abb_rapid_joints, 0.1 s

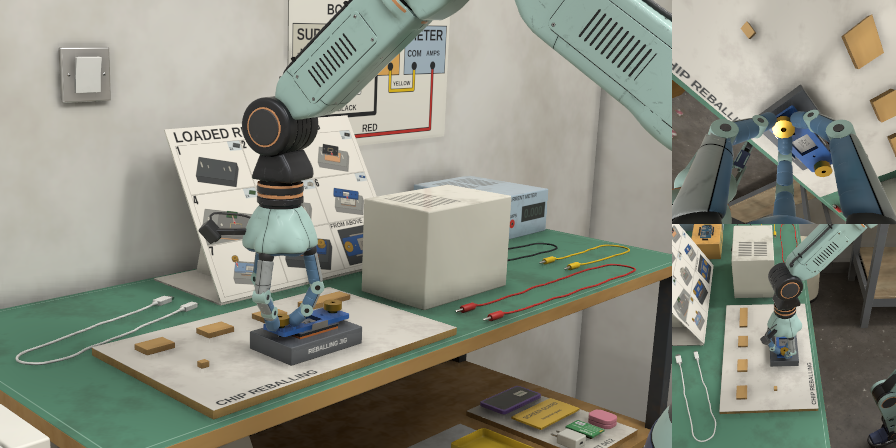R joints 2 40 86 0 47 83, 554 -23 65, 0 0 -100, 8 -100 0, 20, tips 0 -19 146, 16 8 146, -15 10 146. Torso joints 287. Camera -38 959 445, 45 -87 -22, -88 -47 2
MoveAbsJ [2.3,39.5,86.2,0.3,47.4,83.1], vmax, fine, tool0;
g_MoveTo 20.4;
Set_thumb [0.0,-18.5,146.0];
Set_index [15.9,8.1,146.1];
Set_middle [-15.0,10.4,146.3];
Set_torso [287.4];

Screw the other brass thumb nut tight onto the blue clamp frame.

MoveAbsJ [2.3,39.5,86.3,0.3,47.4,83.0], vmax, fine, tool0;
g_MoveTo 5.6;
Set_thumb [0.0,-8.7,141.6];
Set_index [1.0,4.9,139.0];
Set_middle [-4.5,-2.1,138.8];
